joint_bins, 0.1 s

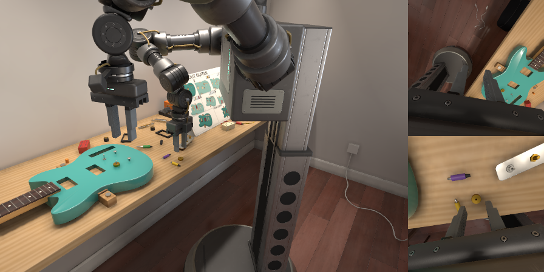R joints 90 -3 -118 130 -69 -18 -103, 291 -61 60, 0 0 -100, -60 -80 0, 37. L joints 138 51 -126 130 -75 25 -130, 401 350 309, 0 0 -100, 92 -38 0, 31. Torso joints 745. Base. Camera 255 898 560, -5 -90 -43, -100 5 3

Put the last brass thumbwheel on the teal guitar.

128 128 128 128 128 128 128 86 128 128 128 128 128 128 128 71 128 128 128 128
